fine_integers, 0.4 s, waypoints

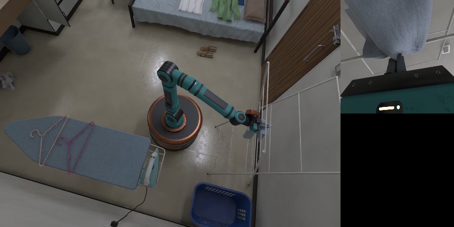R 177 654 1080, -11 97 -23, -99 -11 0, 2. Camera 750 101 2223, -39 -8 -92, -25 97 2
17733,65448,107965,-14699,13188,11608,225

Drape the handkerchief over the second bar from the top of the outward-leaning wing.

17719,69466,107551,-15415,13831,11039,175
